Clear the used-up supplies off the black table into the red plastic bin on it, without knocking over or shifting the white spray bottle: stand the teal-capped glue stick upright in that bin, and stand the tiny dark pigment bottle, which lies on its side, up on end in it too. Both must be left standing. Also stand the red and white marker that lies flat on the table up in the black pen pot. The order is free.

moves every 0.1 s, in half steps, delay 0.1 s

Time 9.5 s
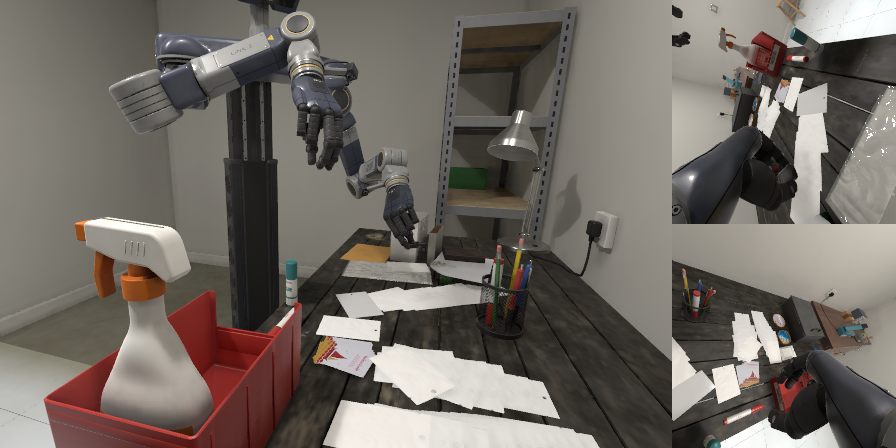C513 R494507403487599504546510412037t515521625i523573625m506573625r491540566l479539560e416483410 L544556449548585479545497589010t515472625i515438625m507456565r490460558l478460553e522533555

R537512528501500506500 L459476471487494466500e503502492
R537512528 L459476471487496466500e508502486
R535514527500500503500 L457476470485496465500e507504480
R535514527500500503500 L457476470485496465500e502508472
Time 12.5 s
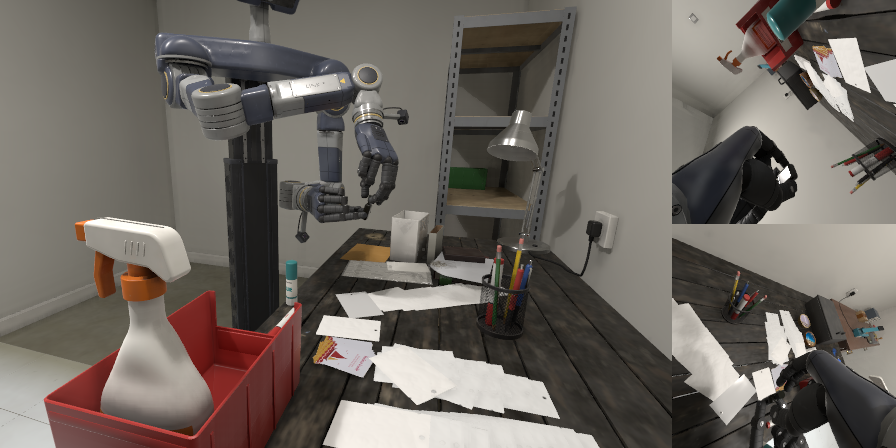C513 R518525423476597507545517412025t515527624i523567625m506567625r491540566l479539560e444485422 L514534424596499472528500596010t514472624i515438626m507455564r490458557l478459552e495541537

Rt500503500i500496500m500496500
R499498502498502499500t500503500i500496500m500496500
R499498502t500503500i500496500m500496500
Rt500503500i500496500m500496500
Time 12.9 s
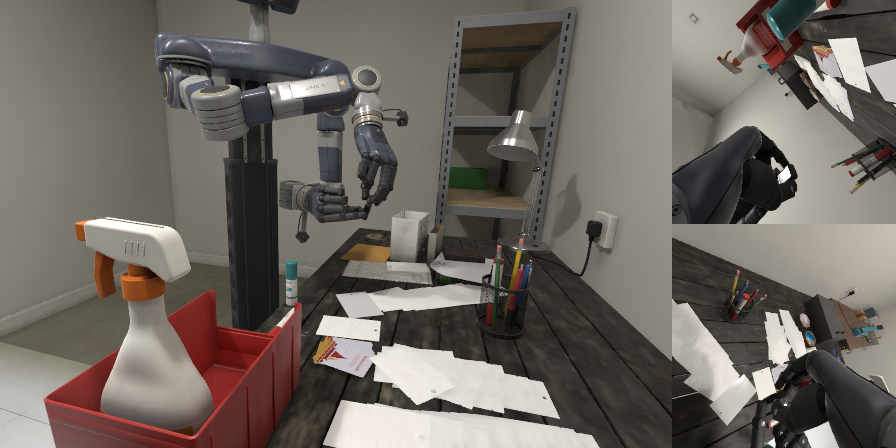C513 R518525423477597506544516412016t515531624i523562625m506562625r491540566l479539560e444486422 L514534424596499472528500596010t514472624i515438626m507455564r490458557l478459552e495541537

Rt500503500i500496500m500496500
Rt500504500i500496500m500496500
Ri500495500m500496500
Rt500499500i500499500m500495500
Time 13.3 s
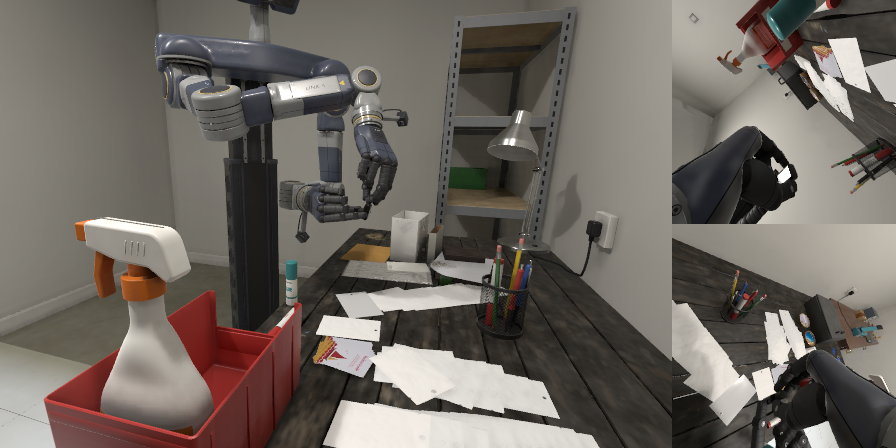C513 R518525423477597506544516412008t515534624i524557626m506557625r491540566l479539560e444486422 L514534424596499472528500596010t514472624i515438626m507455564r490458557l478459552e495541537

Rt500502499i500499499m500499499
Rt500509497i499497498m500498498r499500498l500500498
Rt501513496i499495498m499497498r500500497
Rr500500497l501500497
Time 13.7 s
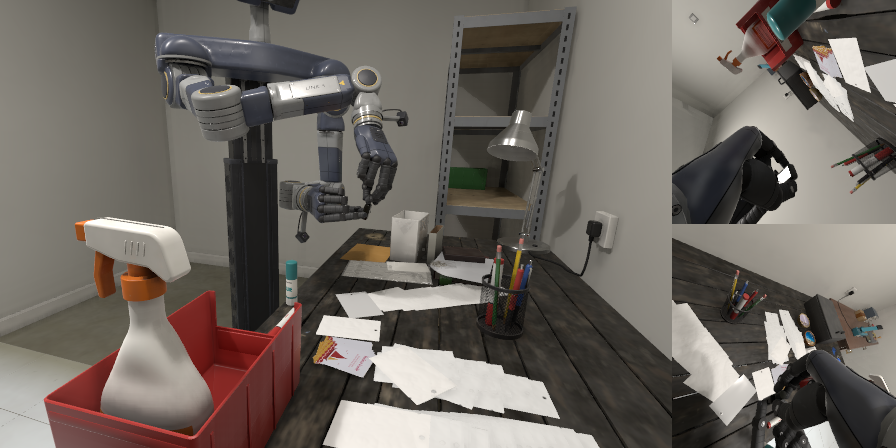C513 R518525423477597506544516412007t515534624i524556625m507556625r490540566l479539559e444486422 L514534424596499472528500596010t514472624i515438626m507455564r490458557l478459552e495541537

Rt501510497r500500497
Rm500495498r500500497l501501498
Ri499494498r500500497l500500498
Rr500500497l500500498 Le486500502
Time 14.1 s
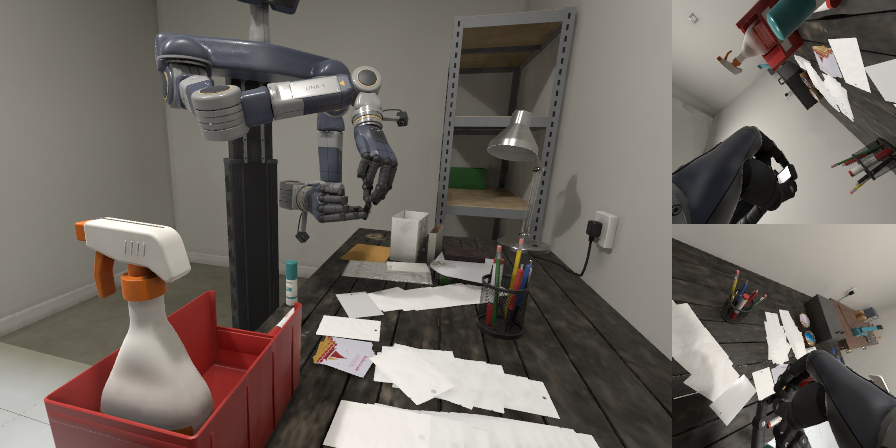C513 R518525423477597506544516412005t515536624i524556625m506555625r490540561l479540556e444486422 L514534424596499472528500596010t514472624i515438626m507455564r490458557l478459552e495541537

hold
Rt501510497r500501497l500501498 Le482498505
Rl500501498 Le477498506
R499500502500502500500l500501498 Lt501496499i501504499
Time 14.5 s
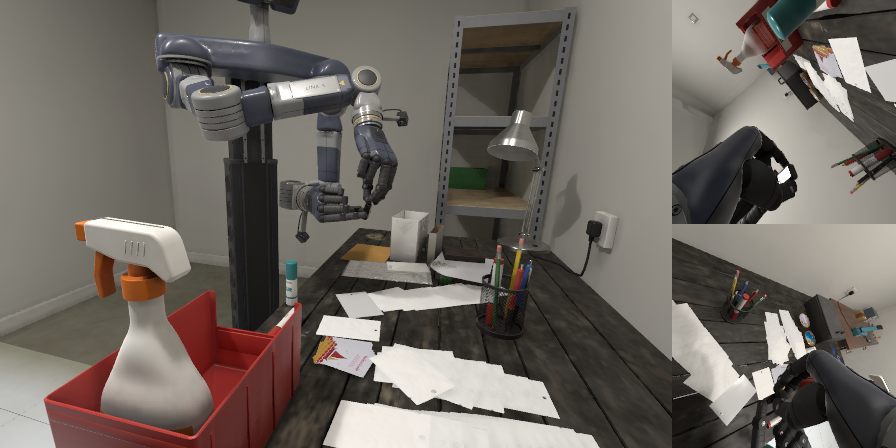C513 R518525423477597506544516412005t515536624i524556625m506555625r491540558l479540553e444486422 L514534423596499472528500596010t514472624i515438626m507455564r490458557l478459552e493541537

Rr499501499l500501498 Lt500499500i500501500
R499498502 Lt500501500i500499500
L499498502501500498500t500502500i500497500
Rr500501499 Lt500504500i500496500
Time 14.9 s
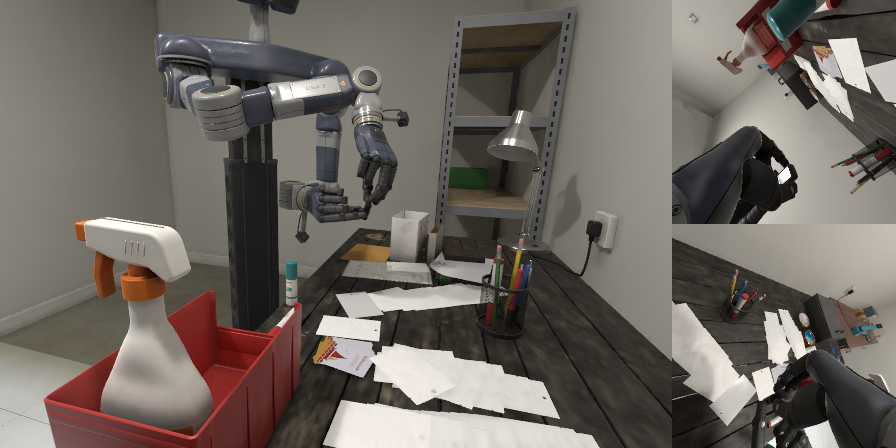C513 R518525423477597507543516411005t515536624i524556625m506555625r490541557l478542551e444486422 L514534423596499472528500596012t514473625i515437626m507455564r490458557l478459552e491541538

Lt500507500i499492500m500500502r500501502l500501501
R497490498 L488500506t500505500r500502503l501502503
R496474488498502499500 L464500514t501501500m500502505r500503504l501502503
R488472468500506497500e486482485 L456500518497498508500i500499500m500500506r500502503l500501505
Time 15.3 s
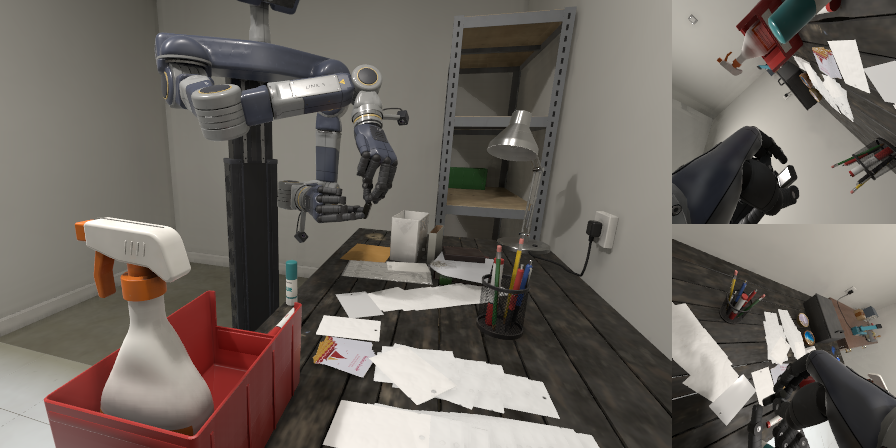C513 R518524422477597506543516411005t515536624i524556625m506555625r490542556l478542551e444485422 L512534424596498472528500596022t514479625i515429626m507455566r490460560l479461554e491541538

R468492441498510496500e464492475 L471498521490494518500r500500502l500500504
R450512421497514493500 L495496518484490526500m499499503r500500502e482498505
R444520412496514492500 L519498515484488530500r500500502e488498504
R445520411495514494500 L532498513483488532500m500500502r500500502l500500501
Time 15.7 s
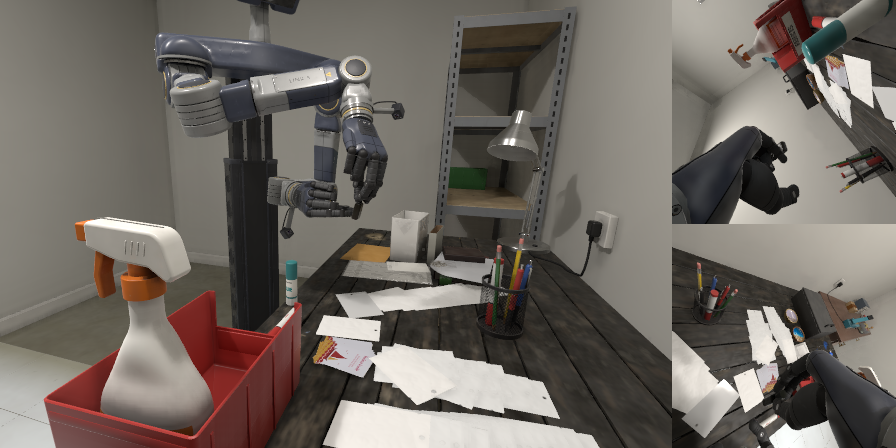C513 R511523408482598507536513408005t515536624i524556625m506555625r490542556l478542551e436484417 L508535428597510477522511597021t515478625i515428626m506455572r490461563l478461559e488541539

R447520412496516495500 L538496512483488532500
R447520415497516493500 L540496513483488532500m500500501r500499501
R446520413496516492500 L538496512483488532500m500501501r500499501
R444520412495516494500e448510491 L538496512483488532500e489500502
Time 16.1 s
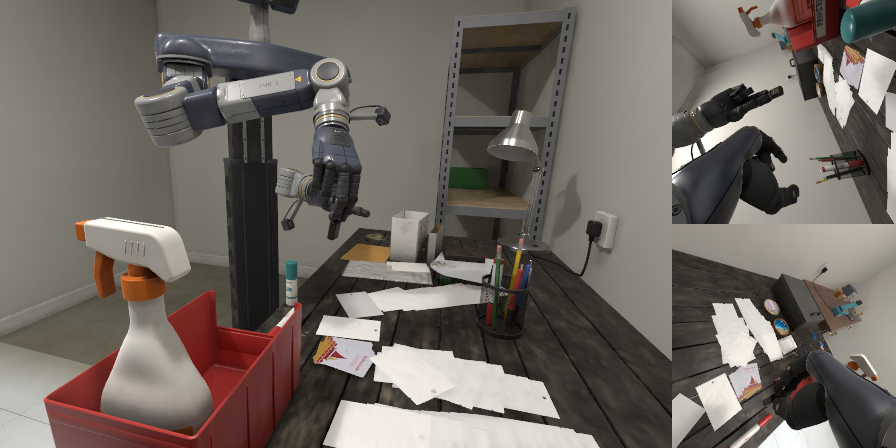C513 R500528389487599506526509404005t515536624i524556625m506555625r490542556l478542551e423489413 L516535430593531482509527596021t515478625i515428626m506456573r490460565l478461559e488541539

R444520412495516494500e452506491 L539498515483488532500e488498504
R446520413495516494500e457506495 L537498514483490532500m500500501e488498504
R446520413496516492500 L537498514483490532500e486498500
R447520415496514492500 L541496514481488531500
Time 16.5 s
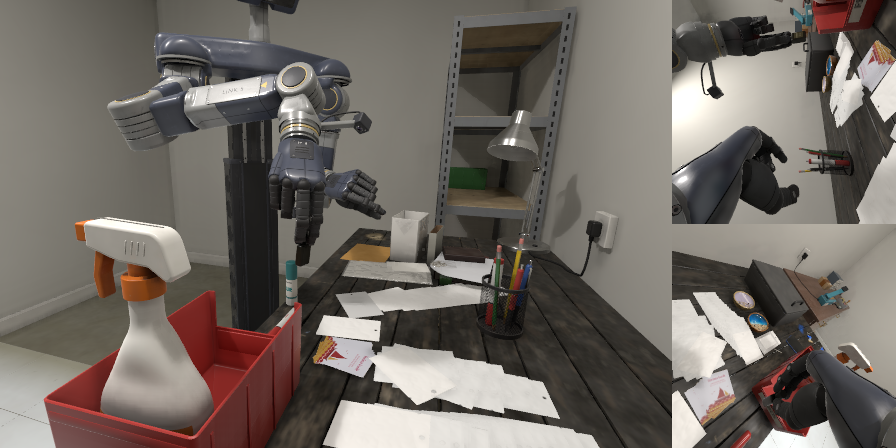C513 R488533369492600504514505401005t515536624i524556625m506555625r490542556l478542551e412491412 L524535432585551485493540592020t515478625i515428626m506457574r490460566l478461559e486540540

R447520415495514494500t501512496i498493498m500494497r500501500 L541496514481488531500
R447524415495516494500t501513496 L541498514483488532500
R450532418495516494500i498492497 L540498513483488532500
R458548431496512495500e495508504 L539498515483488532500
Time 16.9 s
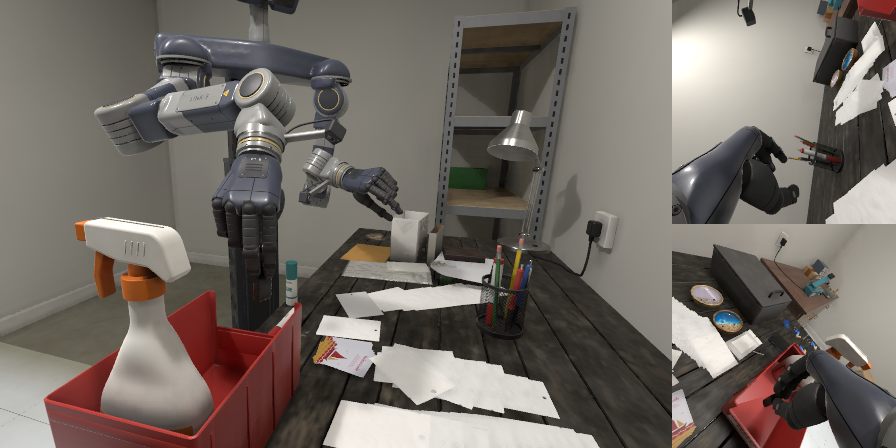C513 R476539350497600502503502400004t515536624i524556625m506555625r490543556l478542551e407493412 L533536434572568484474548584020t515478625i515428626m506456574r490460566l478461559e484540539

R470566452498508496500e504514505 L540498516483488532500
R482578473497506498500e512524511 L543500515483490532500e516502491
R496582492e517528514 L542500517483490532500
R502574501 L542500517483488532500
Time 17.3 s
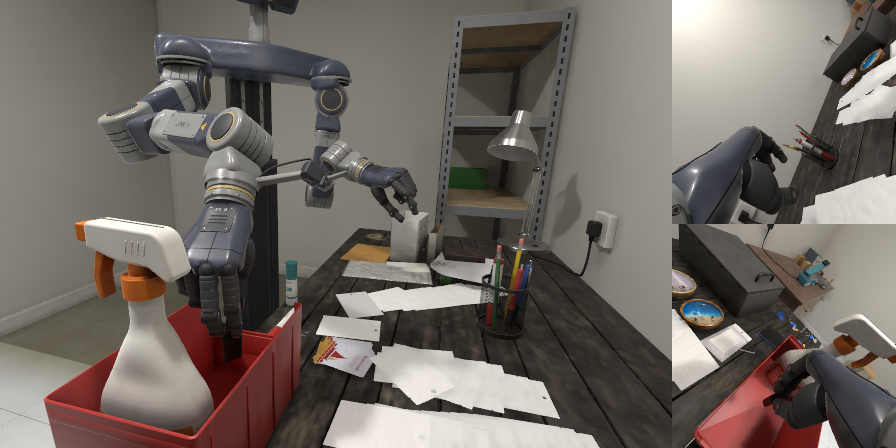C513 R470554340500600501497501400004t515536624i524555625m506555625r490543556l478542551e407496413 L541536437555581479456549575020t515478625i515428626m506456574r490460566l478461559e486541537

R502562504 L540500516483488532500e576502507
R502552504 L542500517483488532500
R499546504 L540500516483488532500
R498534503 L540500516484488530500
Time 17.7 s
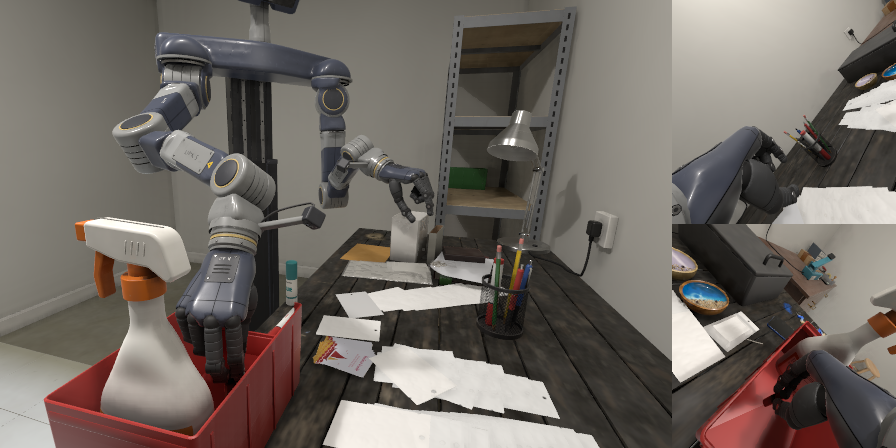C513 R471567340500600500497500400004t515536624i524555625m506555625r490543556l478542551e411501416 L549537439536589472438545564020t515478625i515428626m506456574r490460566l478461559e498541538

R499516502 L537500514485490529500
L532500513486492524500
L524500512489492519500
R498496503 L514500508494494513500
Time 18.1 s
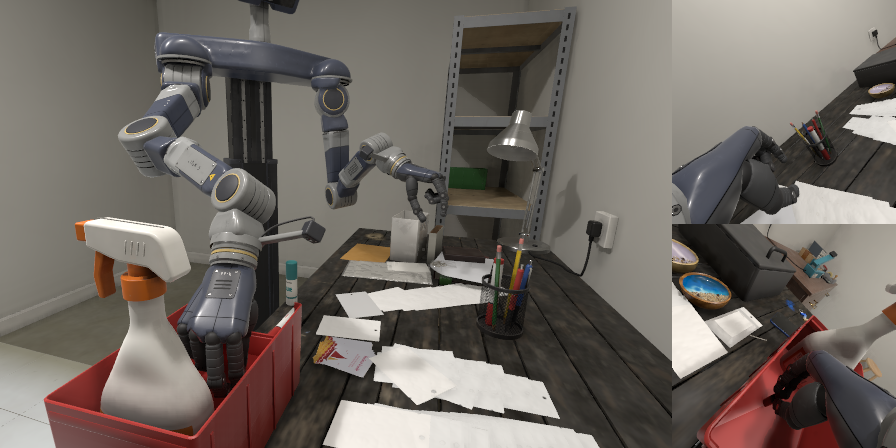C513 R471571340500600500497500400004t515536624i524555625m507555625r490543556l478542551e412502417 L557537441520591464425538554020t515478625i515428626m506456574r490460566l478461559e504540538

L507500505497498505500
hold
hold
L499498502500500500500
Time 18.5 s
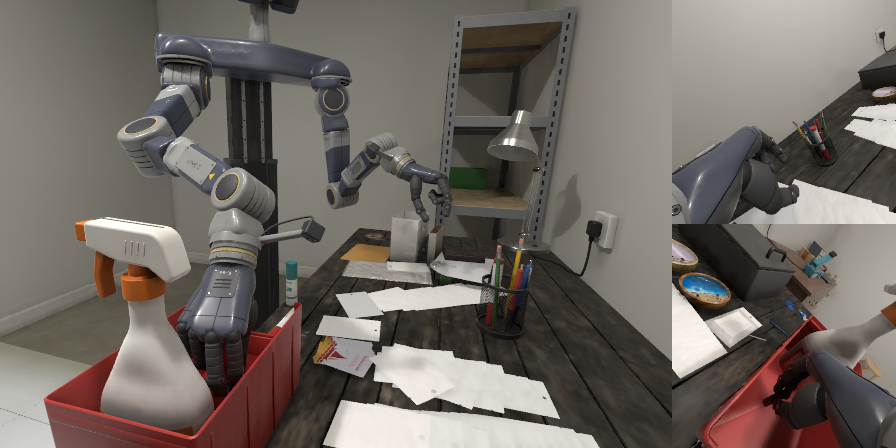C513 R471571340500600500497500400004t515536624i524555625m506555625r490543556l478542551e412502417 L558537442517591463422536552020t515478625i515428626m506456574r490460566l478461559e505540539

hold
R500498503
L498500503
Rt502514495
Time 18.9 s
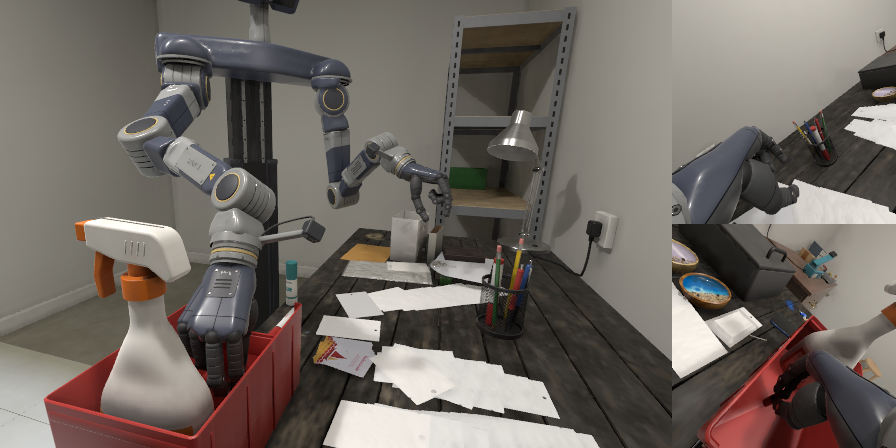C513 R471571340500600500497500400004t515536624i524555625m506555625r490543556l478542551e412502417 L558537442517591463422536552020t515478625i515428626m506456574r490460566l478461559e506540539

hold
hold
hold
R500502503
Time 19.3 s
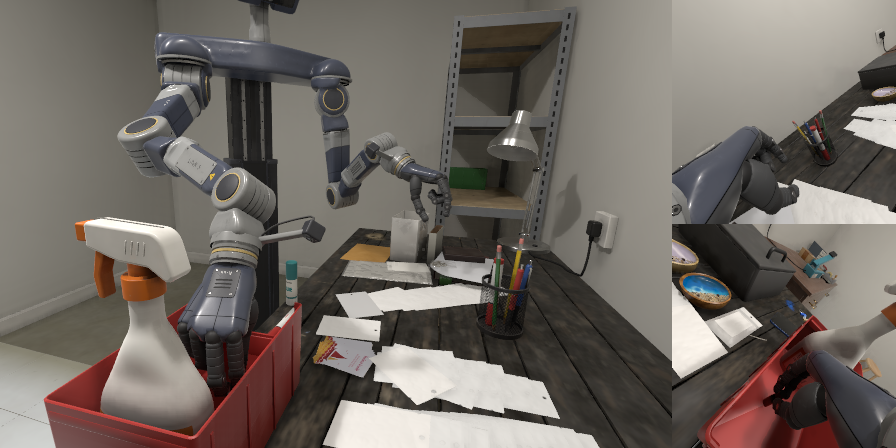C513 R471571340500600500497500400004t516536624i524556625m507555625r490543556l478542551e412502417 L558537442517591463422536552020t515478625i515428626m506456574r490460566l478461559e505540539

R500504503
R499506502
R499504502
R499504502
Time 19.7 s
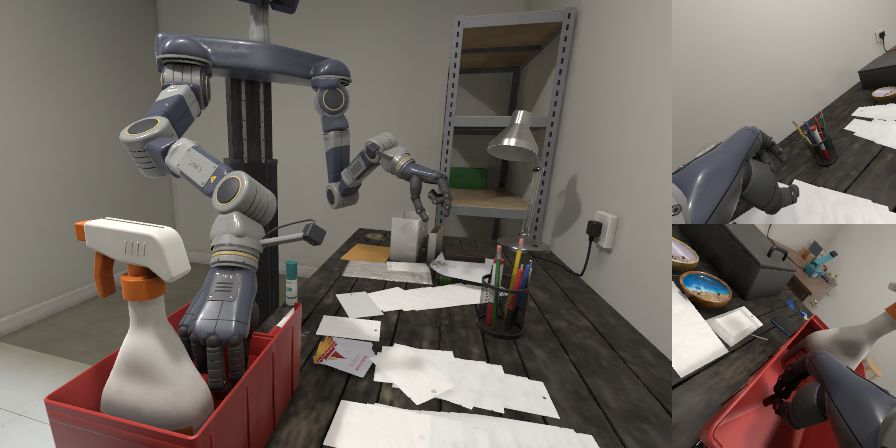C513 R471572340500600500497500400004t516536624i524556625m506555625r490543556l478542551e413502417 L558537442517591463422536552020t515478625i515428626m506456574r490460566l478461559e505540539

R499506502
R499498502
hold
hold
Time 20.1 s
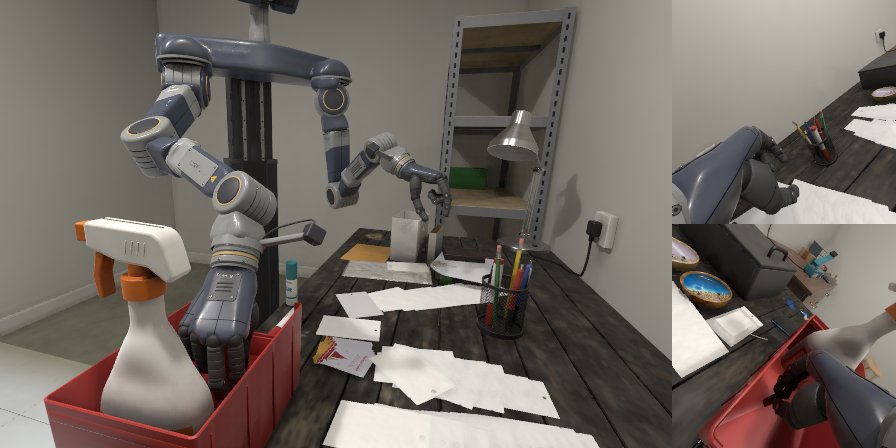C513 R471572340500600500497500400004t516536624i524556625m506555625r490543556l478542551e413502417 L558537442517591463422536552020t515478625i515428626m506456574r490460566l478461559e505540539

hold
hold
hold
Rt501513496i499493498
R498500503t501506498i499497499m500497499
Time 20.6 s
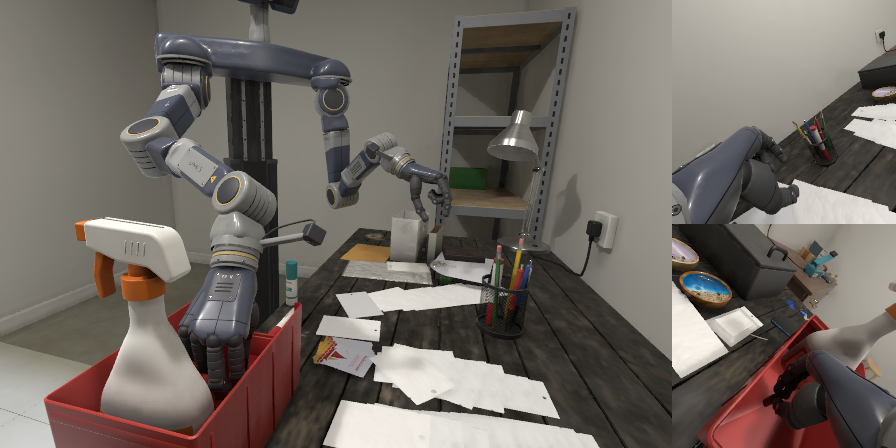C513 R471572340500600500497500400004t516536624i524556625m506555625r490543556l478542551e413502417 L558537442517591463422536552020t515478625i515428626m506456574r490460566l478461559e505540539

Rt500499500i499500500m500501500
Rt500498500i500502500m500502500
Rt500498500i500503500m500503500
Rt500497500i500504500m500504500
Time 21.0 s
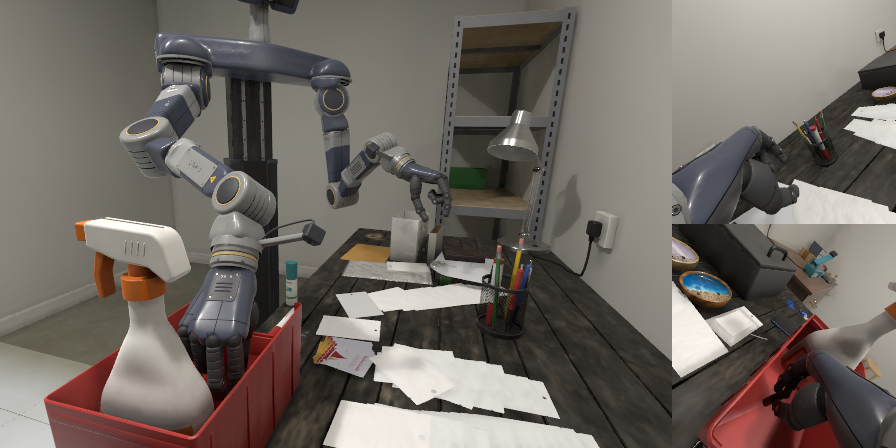C513 R471572340500600500497500400008t515534624i524557625m507557625r490543556l478542551e413503417 L558537442517591463422536552020t515478625i515428626m506456574r490460566l478461559e505540539

Rt500492500i500510500m500510500r500499502l500499502
Rt500493500r500497504l500499503
Rr500498506l501497504
R499496502r500499504l501499505
